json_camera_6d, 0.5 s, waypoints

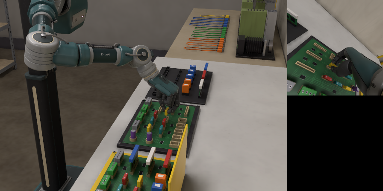R 86 48 1344, 0 90 44, 97 11 -23, 3, tips 16 37 124, 23 56 125, 5 54 125, -10 42 57, -22 42 51. Base. Camera 697, 0 -90 -44
{"arm": {"position": [0.086, 0.048, 1.344], "rotation": [0.260, -0.424, 0.867, 0.966, 0.112, -0.235], "gripper": 0.003, "thumb": [0.016, 0.037, 0.124], "index": [0.023, 0.056, 0.125], "middle": [0.005, 0.054, 0.125], "ring": [-0.010, 0.042, 0.057], "little": [-0.022, 0.042, 0.051]}, "base": [0.000, 0.000, 0.000]}

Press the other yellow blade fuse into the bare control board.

{"arm": {"position": [0.085, 0.050, 1.344], "rotation": [0.235, -0.430, 0.872, 0.972, 0.086, -0.220], "gripper": 0.000, "thumb": [0.017, 0.058, 0.116], "index": [0.021, 0.045, 0.120], "middle": [0.005, 0.043, 0.120], "ring": [-0.011, 0.042, 0.057], "little": [-0.021, 0.042, 0.051]}, "base": [0.000, 0.000, 0.000]}
